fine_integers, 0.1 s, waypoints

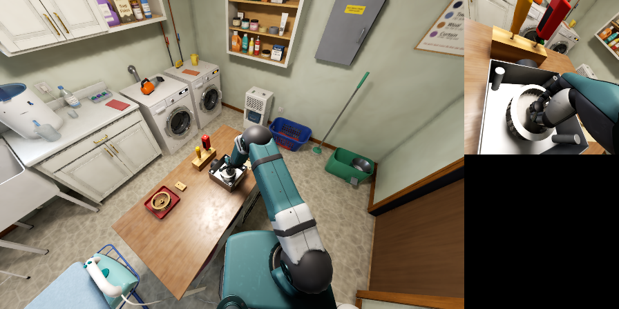R 591 239 78, -10 5 -99, 96 27 -8, 13, tips 14 27 124, 15 65 126, 6 44 66. Base. Camera 16 178 955, 63 4 -78, 6 -100 0
59142,23939,7779,-18346,-24134,244,1259,1446,2708,12423,1540,6542,12559,636,4392,6596,0,0,0

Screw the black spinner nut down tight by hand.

59154,23740,7779,-20963,-19368,-2626,0,1546,3108,12324,1540,6042,12459,636,4392,6496,-4,1,5
